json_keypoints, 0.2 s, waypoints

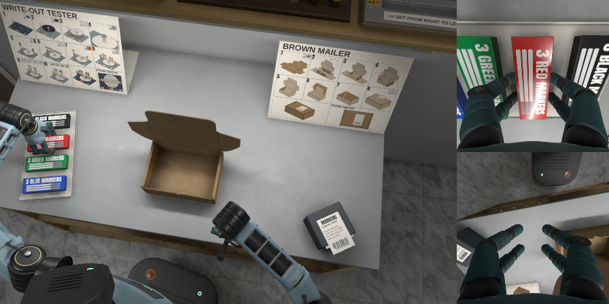R 347 -210 1016, 3 0 -100, -1 100 0, 28, tips 19 -22 131, 19 22 131, -19 22 131, -19 -22 131. L 444 529 842, 0 0 -100, 91 41 0, 46, tips 18 31 131, 19 -31 131, -19 -31 131, -19 31 131. Base. Camera 194 -275 2165, 31 13 -94, 34 -94 -2
{"right": {"points": [344.1, -210.4, 1136.3, 347.5, -234.3, 1016.2, 347.1, -185.9, 1016.4], "thumb": [19.1, -22.5, 131.5], "index": [18.6, 22.2, 131.1], "middle": [-18.6, 22.1, 130.8], "ring": [-18.6, -22.1, 130.9]}, "left": {"points": [443.9, 528.4, 962.5, 474.3, 542.1, 842.6, 414.0, 515.0, 842.4], "thumb": [18.4, 31.0, 130.6], "index": [18.6, -31.4, 131.0], "middle": [-18.6, -30.9, 130.8], "ring": [-18.6, 31.5, 131.1]}, "base": [0.0, 0.0, 0.000]}

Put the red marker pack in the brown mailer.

{"right": {"points": [343.9, -210.1, 1136.3, 347.7, -233.3, 1016.3, 347.3, -185.8, 1016.5], "thumb": [19.0, -22.1, 131.1], "index": [18.6, 21.5, 130.9], "middle": [-18.6, 22.5, 130.9], "ring": [-18.6, -21.2, 130.9]}, "left": {"points": [443.1, 529.2, 989.7, 467.4, 539.0, 869.9, 420.7, 518.1, 869.6], "thumb": [18.4, 22.2, 129.0], "index": [18.6, -17.1, 128.3], "middle": [-18.6, -16.6, 128.1], "ring": [-18.6, 16.7, 128.0]}, "base": [0.2, -0.3, 0.000]}
